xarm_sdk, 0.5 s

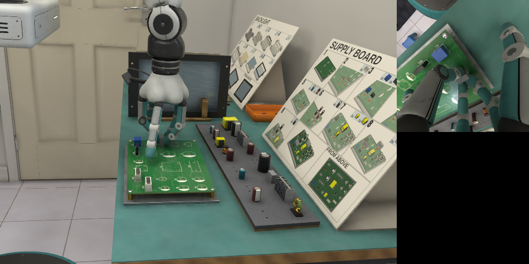R 437 -106 41, -1 1 -100, 100 0 -1, 7, tips 0 -11 146, 89 -29 145, 7 9 145, -6 9 146, -100 -33 140. Base. Camera 366 -926 376, 17 92 -36, 99 -16 7
arm.set_servo_cartesian([436.5, -106.1, 41.3, -179.5, -0.4, 89.9])
arm.set_gripper_position(36)
arm.move_thumb(0.0, -11.5, 146.2)
arm.move_index(89.5, -29.1, 145.1)
arm.move_middle(6.7, 9.2, 145.4)
arm.move_ring(-6.5, 9.3, 145.7)
arm.move_little(-100.3, -32.5, 139.8)
base.move(0.0, 0.0, 0.0)

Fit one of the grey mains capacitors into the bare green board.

arm.set_servo_cartesian([436.5, -105.8, 31.4, -179.4, -0.4, 89.9])
arm.set_gripper_position(0)
arm.move_thumb(0.0, 8.5, 132.0)
arm.move_index(89.1, -29.0, 145.3)
arm.move_middle(-3.3, -4.9, 134.2)
arm.move_ring(3.7, -5.8, 134.4)
arm.move_little(-100.1, -32.3, 140.2)
